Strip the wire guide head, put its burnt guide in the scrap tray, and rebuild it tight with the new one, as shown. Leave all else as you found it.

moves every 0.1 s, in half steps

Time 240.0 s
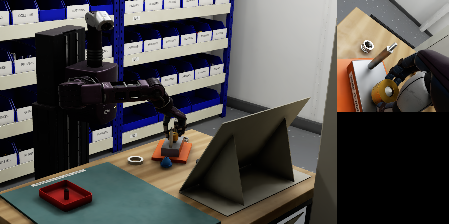C518 R511671709500600500589500545031t512516604i520559605m506559605r492534555l482532550e428630680

R497498501501606498500t501517497i499490498m499493498l500500498
R499498502499606497500i498490498m499491498r500500497l501500498e499458515
R499498502498608499500t502514497l501500498
R499498502500612500500i498489498r500500498
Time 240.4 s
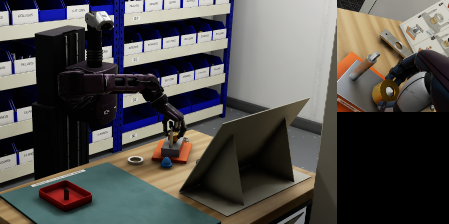C518 R511671709500600500596500471029t512518604i520559605m505559605r492534552l483533547e428622682

R500498500500614500500m500492497r500500498l500500498e565440539
R499500502500614500500r500500498l500500498e577410568
R499498502498614499500e582390597
R497498501498584499500t502515497r499500498l500500498e560416585
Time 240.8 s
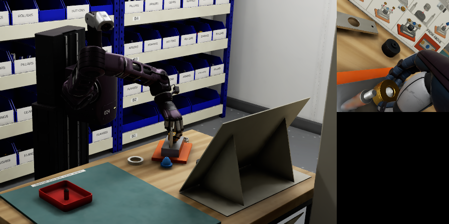C518 R511671709501600500547500412029t512517604i520558606m505558605r492533550l483533545e442606695

R497498501498540499500
R497498501
hold
Rt502514497i498492498m500494498r500501499l500501500
Rt501507499i499496499m500498499
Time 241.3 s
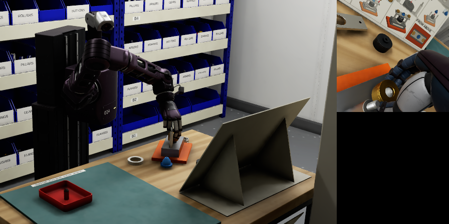C518 R511671709501600500539499408029t512517604i520558606m505558605r492534548l482533544e446601701

R499498504500498500500t500499500i500501500m500501500r500500501l500499500
R499498504500490500500t500497500i500502500m500503500r500499501l500499500
R499498502500476500500t500495500i500504500m500504500
R499498502499446502500t500495500i500507500m500506500r500500502l501500501
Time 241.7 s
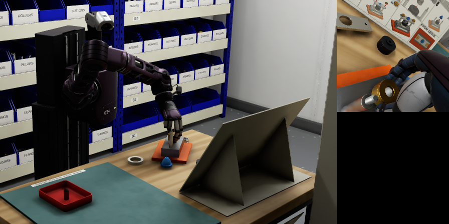C518 R511671709500600500550500413037t512513604i520562606m505562605r492533549l482533544e444602699

R501500504500414500500t500499500i500506499r500500502l500501503e435556434
R501500504500392500500i500503499r500501504l500500503e423598413
R499500502500386500500l500500503e426616418
R498500499500390500500i500499500m501500500r500501503l501499502
